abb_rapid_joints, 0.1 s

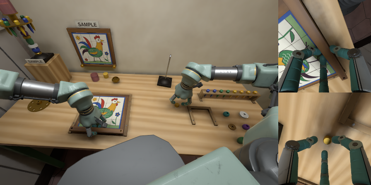R joints 89 74 -104 122 -136 91 58, 406 -399 48, 14 -10 -98, -82 54 -18, 41, tips 0 -28 147, 25 14 147, -25 14 147. L joints 104 18 -126 113 -104 68 -134, 408 78 38, -5 2 -100, -91 41 6, 19, tips 0 22 146, 11 -11 143, -11 -11 143. Torso joints 296. Base. Head -21 47. Camera 100 -31 570, 63 -24 -73, -36 -93 0
T_ROB_R: MoveAbsJ [88.6,73.9,-104.2,122.2,-136.2,90.8,58.3], vmax, fine, tool0;
T_ROB_R: g_MoveTo 40.9;
T_ROB_R: Set_thumb [0.0,-28.2,146.9];
T_ROB_R: Set_index [24.7,14.3,146.6];
T_ROB_R: Set_middle [-24.9,14.2,146.6];
T_ROB_L: MoveAbsJ [104.0,18.0,-125.5,113.1,-104.1,67.7,-134.3], vmax, fine, tool0;
T_ROB_L: g_MoveTo 19.4;
T_ROB_L: Set_thumb [0.0,21.9,146.1];
T_ROB_L: Set_index [11.0,-11.0,143.2];
T_ROB_L: Set_middle [-11.0,-11.0,143.3];
Set_torso [295.6];
Set_base [0.0,0.0,0.0];
Set_head [-21.1,47.0];

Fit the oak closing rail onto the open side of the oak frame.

T_ROB_R: g_MoveTo 41.6;
T_ROB_R: Set_thumb [0.0,-28.5,147.0];
T_ROB_R: Set_index [25.1,14.4,146.7];
T_ROB_R: Set_middle [-25.1,14.5,146.8];
T_ROB_L: MoveAbsJ [103.5,18.0,-125.8,112.8,-104.6,67.3,-134.1], vmax, fine, tool0;
T_ROB_L: g_MoveTo 4.9;
T_ROB_L: Set_thumb [0.0,9.5,141.0];
T_ROB_L: Set_index [6.1,-3.8,139.7];
T_ROB_L: Set_middle [-6.0,-3.8,139.8];
